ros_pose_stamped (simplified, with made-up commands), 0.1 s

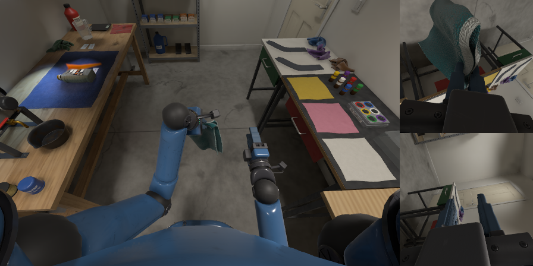R 459 -206 900, 100 0 0, 0 0 100, 36. L 499 -12 908, 50 -34 -80, 85 0 53, 12. Base. Head 0 55. Camera 103 -1 1412, 57 0 -82, 0 -100 0
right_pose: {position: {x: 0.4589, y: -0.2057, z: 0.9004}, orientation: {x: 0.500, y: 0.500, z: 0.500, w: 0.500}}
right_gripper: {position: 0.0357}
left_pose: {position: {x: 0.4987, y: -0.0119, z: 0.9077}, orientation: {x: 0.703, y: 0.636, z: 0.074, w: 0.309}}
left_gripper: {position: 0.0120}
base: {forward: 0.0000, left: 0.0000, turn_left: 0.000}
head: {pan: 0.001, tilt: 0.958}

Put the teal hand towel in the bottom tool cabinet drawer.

right_pose: {position: {x: 0.4587, y: -0.2052, z: 0.9006}, orientation: {x: 0.499, y: 0.500, z: 0.500, w: 0.500}}
left_pose: {position: {x: 0.4986, y: -0.0114, z: 0.9079}, orientation: {x: 0.701, y: 0.638, z: 0.074, w: 0.310}}
left_gripper: {position: 0.0071}
base: {forward: 0.0062, left: 0.0121, turn_left: 0.077}
head: {pan: 0.001, tilt: 0.957}
